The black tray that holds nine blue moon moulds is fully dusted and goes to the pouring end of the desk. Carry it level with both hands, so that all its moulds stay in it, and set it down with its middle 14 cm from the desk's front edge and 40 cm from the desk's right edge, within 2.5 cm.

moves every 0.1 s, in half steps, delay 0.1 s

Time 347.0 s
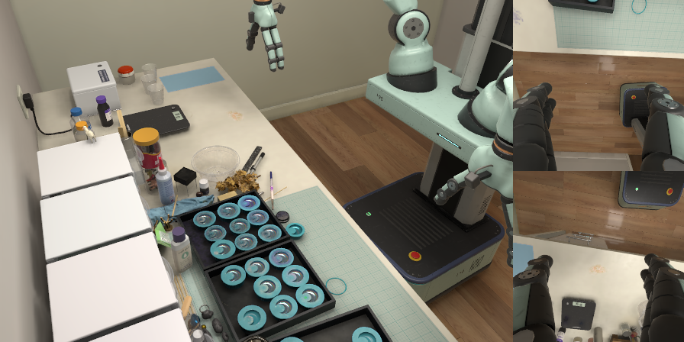C540 R503668609500600500551500414152t500408677i515590678m485590678e576569650 L607662403500600500450500586152t500592677i515409678m485409678e663573469

hold
R500500496500502500500t500504500i500497500m500497500 L497500501t500496500i500504500m500504500
R500500489499506502500t500507500i500493500m500493500 L494500504499502502500t500493500i500508500m500508500
R500500478499512504500t500510500i500490500m500490500 L486502510t500490500i500510500m500510500
R499500468497518503500t500510500i500490500m500490500 L480504514499504504500t500490500i500510500m500510500
R498502454496524505500t500509499i500490499m500490499 L470506519496506505500t500491500i500510500m500510500
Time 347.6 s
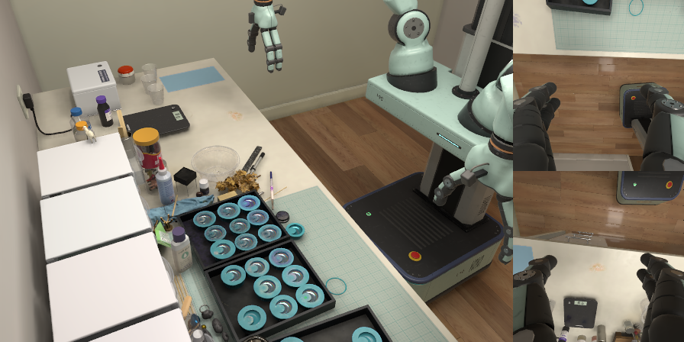C540 R503668606498600499545500411142t500417677i515581679m485581679e576568649 L605662404499600500451500587142t500583677i515419678m485419678e663573469

R498502444495530507500t500507500i500490500m500490500 L464506523495506507500t500492500i500510500m500510500
R498502431493538508500t500506500i500489500m500489500 L455506528495508509500t500494500i500511500m500511500
R498502420492544510500t500506500i500489500m500489500 L448506532494510511500t500494500i500511500m500511500
R497504411490548509500t500507500i500489500m500489500 L442508536493512512500t500494500i500511500m500511500
R494504406488550510500t500507500i500489500m500489500 L439510537493512512500t500493500i500511500m500511500
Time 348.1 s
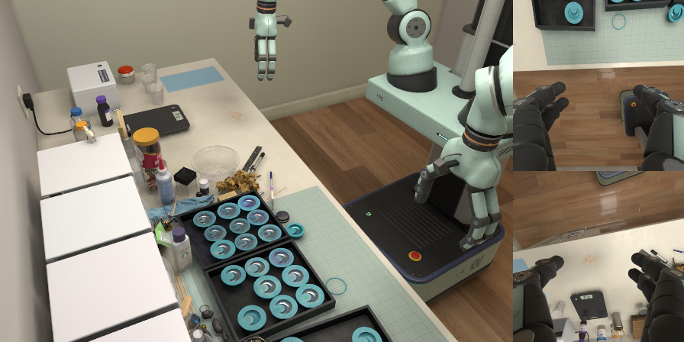C540 R502669588491599496513497401114t500429677i515565678m485565678e574569644 L593664411491600495458500591114t500572677i515435678m485435678e662571472

R494506406486552510500t500508500i500489500m500489500 L437512536493512512500t500492500i500511500m500511500
R493506405484552509500t500508500i500489500m500489500 L435512536494512511500t500492500i500511500m500511500
R493506405484552509500t500509500i500489500m500489500 L438512535492510510500t500491500i500511500m500511500
R493506405482552508500t500509500i500495500m500495500 L438512535491510512500t500491500i500505500m500505500
R493506405480550508500t500509500i500495500m500495500 L436514534491512512500t500491500i500505500m500505500
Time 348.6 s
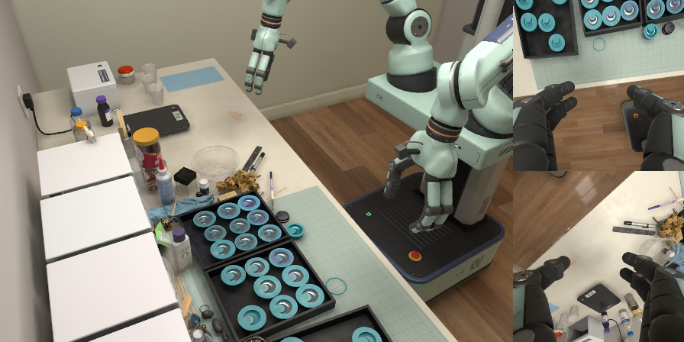C540 R500670563480597490467484407086t500440677i515549678m485549678e569570634 L576668420481598490467503594086t500560677i515451678m485451678e659571475

R489508404480552508500t500509500 L434516533491512512500t500491500
R488510401478552507500t500503500i500499500m500499500 L434518533491512512500t500497500i500501500m500501500
R488512400476552506500t500504499i500494499m500494499 L432518532491512512500t500496499i500506499m500506499
R486512399474554505500t500501500i500499500m500499500e486520435 L431518532489512513500t500499500i500501500m500501500
R483514397473554505500t500504500 L427520530489512513500t500496500
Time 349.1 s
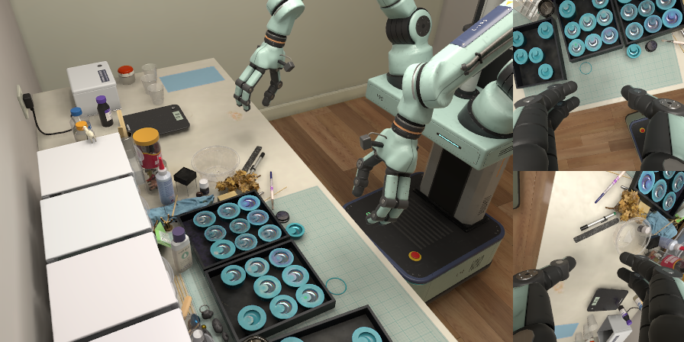C540 R496673537468594484430466437072t500450677i515544678m485544678e565573618 L558672429470594485477508597072t500550677i515456678m485456678e653572476

R480518399471554504500 L427522528489512511500t500497500
R479518401469552503500 L428526527489512511500
R477520402468552505500 L429526525487512512500
R472524402467552503500 L428528520487512512500
R470526403467550503500 L428530516487510512500
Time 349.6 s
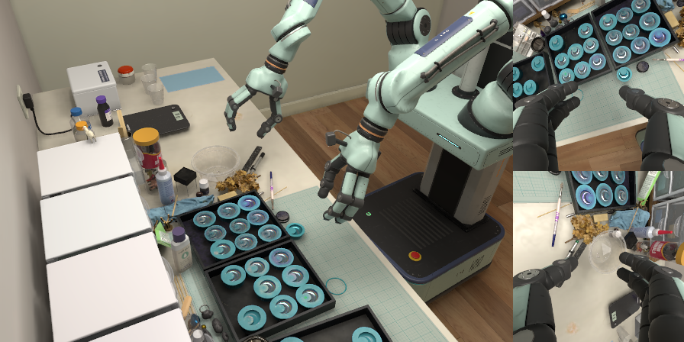C540 R491678509457588478412454488070t500453677i515545678m485545678e562581597 L538678436458589479487517598070t500547677i515455678m485455678e642575478

R465530410467548503500 L430534510488510510500
R464532418467544503500 L435534508488510510500
R462532430468540501500 L444532502490508509500
R463532439470534500500 L449530498490508509500
R464532453474530501500e492548459 L457528495491506507500
